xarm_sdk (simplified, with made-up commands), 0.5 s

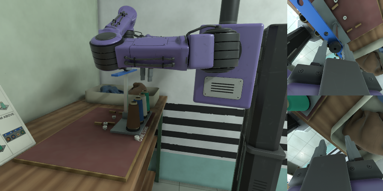R 454 -239 186, 0 0 -100, 91 -41 0, 50. L 449 25 273, 0 0 -100, 80 -60 0, 40. Base. Camera 62 762 341, 37 -90 -23, -92 -38 3
right.set_servo_cartesian([454.1, -238.7, 185.9, -179.9, -0.2, 66.0])
right.set_gripper_position(456)
left.set_servo_cartesian([449.3, 24.5, 273.3, -180.0, -0.2, 52.9])
left.set_gripper_position(365)
base.move(0.0, 0.0, 0.0)

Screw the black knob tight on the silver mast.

right.set_servo_cartesian([454.0, -238.6, 186.0, -179.9, -0.2, 66.0])
left.set_servo_cartesian([449.5, 24.8, 272.8, -180.0, -0.2, 120.1])
